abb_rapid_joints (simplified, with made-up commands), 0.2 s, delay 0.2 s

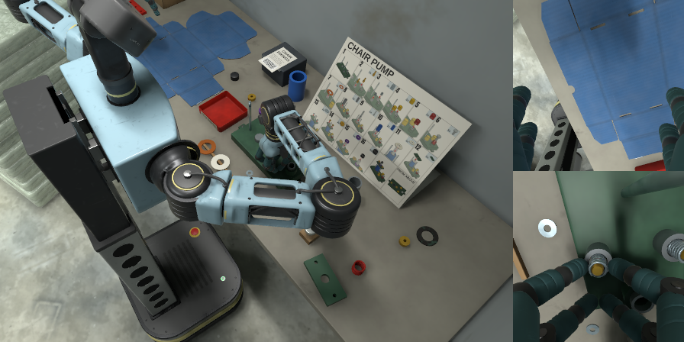R joints 88 45 -99 125 83 -82 86, 361 -118 67, 0 0 -100, 100 -10 0, 16, tips 19 -16 130, 19 16 130, -19 8 131, -19 -8 131. L joints 70 120 -64 108 -78 94 -23, 263 561 200, 0 0 -100, 97 -25 0, 112, tips 19 66 131, 19 -66 131, -19 -66 131, -19 66 131. Torso joints 673. Base. Camera -36 -631 999, 30 46 -83, 84 -54 0
T_ROB_R: MoveAbsJ [88.2,45.3,-98.9,125.3,82.9,-82.5,86.3], v10, fine, tool0;
T_ROB_R: g_MoveTo 15.9;
T_ROB_R: Set_thumb [18.6,-16.3,130.3];
T_ROB_R: Set_index [18.6,15.9,130.2];
T_ROB_R: Set_middle [-18.6,8.2,130.9];
T_ROB_R: Set_ring [-18.6,-8.2,130.9];
T_ROB_L: MoveAbsJ [69.9,119.8,-64.3,108.3,-78.0,94.5,-23.1], v10, fine, tool0;
T_ROB_L: g_MoveTo 111.7;
T_ROB_L: Set_thumb [18.6,66.1,131.0];
T_ROB_L: Set_index [18.6,-66.1,131.0];
T_ROB_L: Set_middle [-18.6,-66.1,131.0];
T_ROB_L: Set_ring [-18.6,66.1,131.0];
Set_torso [673.4];
Set_base [0.0,0.0,0.0];

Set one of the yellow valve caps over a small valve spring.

T_ROB_R: MoveAbsJ [88.4,45.3,-98.8,125.3,83.1,-82.6,86.3], v10, fine, tool0;
T_ROB_R: g_MoveTo 22.8;
T_ROB_R: Set_thumb [18.6,-19.2,131.3];
T_ROB_R: Set_index [18.6,19.7,131.2];
T_ROB_R: Set_middle [-18.6,19.0,130.9];
T_ROB_R: Set_ring [-18.6,-18.9,130.9];
